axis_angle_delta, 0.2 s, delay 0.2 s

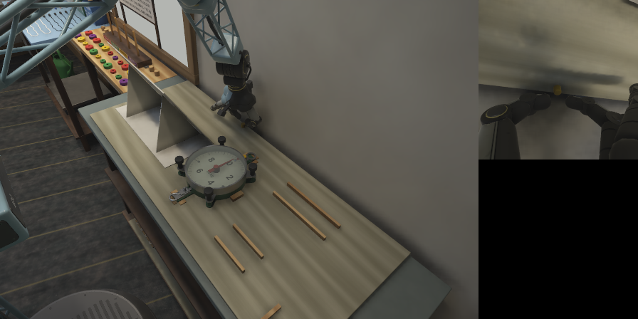R 869 132 43, 28 13 -95, -17 98 9, 23, tips 0 -24 158, 30 124 157, 0 22 160, -30 124 157. Camera 268 -573 722, 46 56 -69, 78 -63 1

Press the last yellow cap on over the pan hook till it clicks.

position: -0.1 0.1 -1.1; gripper: 2.4; thumb: 0.0 0.0 0.0; index: 0.0 -0.1 0.1; middle: 0.0 0.0 0.0; ring: 0.0 0.0 0.0
